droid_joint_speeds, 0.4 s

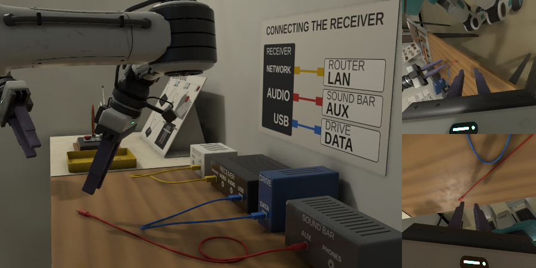R joints 92 26 -99 93 -66 72 111, 407 -16 81, -27 32 -91, -77 -63 0, 30. L joints 48 77 -51 103 124 -73 16, 405 258 114, 0 -71 -71, 0 71 -71, 30. Torso joints 309. Camera -41 -778 338, 69 70 -18, 71 -70 0

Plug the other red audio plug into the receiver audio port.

[0.08, 0.02, -0.20, 0.39, -0.44, -0.67, 1.50, 0.77, 0.00, 0.00, 0.00, 0.00, 0.00, 0.00, 0.00, 0.76, 0.000]
